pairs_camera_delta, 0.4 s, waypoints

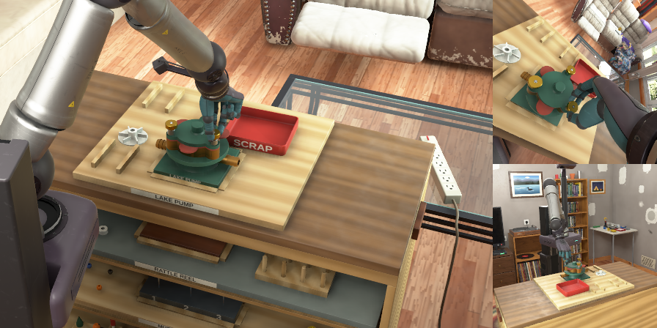R -69 -69 1719, -6 86 51, 29 -47 83, 20, tips 14 29 124, 24 63 125, 6 63 125, -10 43 56, -22 42 51. Camera 1107, 3 -80 -60

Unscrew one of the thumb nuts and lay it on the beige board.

position x=+1 y=-1 z=+0 rotation rx=+2.6 ry=-47.2 rz=-34.6 grip=-15 thumb thumb_x=+2 thumb_y=+13 thumb_z=-3 index index_x=-1 index_y=-7 index_z=-2 middle middle_x=+0 middle_y=-4 middle_z=-1 ring ring_x=+0 ring_y=+0 ring_z=+0 little little_x=+1 little_y=-1 little_z=+1
